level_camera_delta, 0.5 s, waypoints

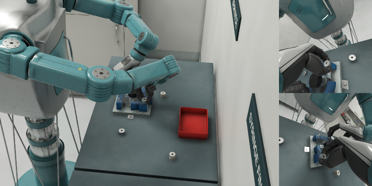R 23 990 1260, 0 100 0, -70 0 71, 17, tips 15 31 124, 23 63 125, 6 62 125. L -68 992 1361, -1 100 1, 90 1 44, 21, tips 13 -32 123, 24 -64 125, 8 -71 127. Base. Camera 1062, 0 61 80, 100 0 0

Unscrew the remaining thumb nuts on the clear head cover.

R501500501500500500486t499516495i499493499m499492497 L504500500500455499486t504484495i499508498m498516494 B500500500
